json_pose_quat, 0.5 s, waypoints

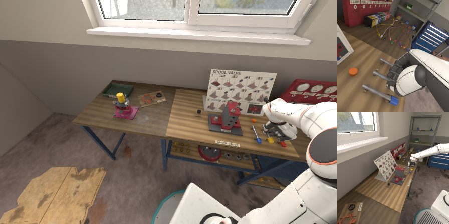R 688 -87 81, 17 7 -98, 42 -91 1, 7, tips 22 52 176, 34 80 178, 10 80 178, -14 59 80, -31 59 72. Base. Camera 8 202 687, 56 40 -73, 58 -82 0
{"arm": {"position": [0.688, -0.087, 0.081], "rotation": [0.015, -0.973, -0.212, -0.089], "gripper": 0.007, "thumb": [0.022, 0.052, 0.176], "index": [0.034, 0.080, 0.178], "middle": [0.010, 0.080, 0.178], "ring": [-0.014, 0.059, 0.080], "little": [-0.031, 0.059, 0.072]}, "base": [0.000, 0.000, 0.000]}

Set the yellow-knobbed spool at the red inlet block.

{"arm": {"position": [0.605, 0.000, 0.094], "rotation": [0.016, -0.973, -0.213, -0.087], "gripper": 0.000, "thumb": [0.026, 0.089, 0.160], "index": [0.030, 0.062, 0.171], "middle": [0.008, 0.061, 0.168], "ring": [-0.014, 0.060, 0.079]}}
